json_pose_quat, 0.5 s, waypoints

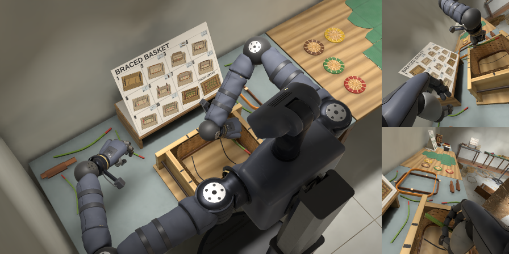R 367 -78 929, 34 -12 -93, -30 -95 1, 0, tips 18 37 106, 19 52 108, 6 44 63, -10 42 56, -21 38 54. L 440 315 1023, 13 -28 -95, -39 87 -31, 14, tips 15 -32 125, 24 -61 125, 6 -61 125, -10 -40 66, -22 -39 60. Base. Camera -270 555 2410, 42 -30 -86, -59 -81 0
{"right": {"position": [0.367, -0.078, 0.929], "rotation": [0.033, 0.973, -0.147, 0.178], "gripper": 0.000, "thumb": [0.018, 0.037, 0.106], "index": [0.019, 0.052, 0.108], "middle": [0.006, 0.044, 0.063], "ring": [-0.010, 0.042, 0.056], "little": [-0.021, 0.038, 0.054]}, "left": {"position": [0.440, 0.315, 1.023], "rotation": [0.035, -0.210, 0.965, -0.151], "gripper": 0.014, "thumb": [0.015, -0.032, 0.125], "index": [0.024, -0.061, 0.125], "middle": [0.006, -0.061, 0.125], "ring": [-0.010, -0.040, 0.066], "little": [-0.022, -0.039, 0.060]}, "base": [0.000, 0.000, 0.000]}

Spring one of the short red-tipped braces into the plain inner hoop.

{"right": {"position": [0.368, -0.078, 0.836], "rotation": [0.054, 0.969, -0.146, 0.191], "thumb": [0.020, 0.054, 0.095], "index": [0.022, 0.036, 0.096], "ring": [-0.011, 0.042, 0.056], "little": [-0.020, 0.038, 0.055]}, "left": {"position": [0.439, 0.315, 1.023], "index": [0.024, -0.062, 0.125], "little": [-0.021, -0.039, 0.060]}}
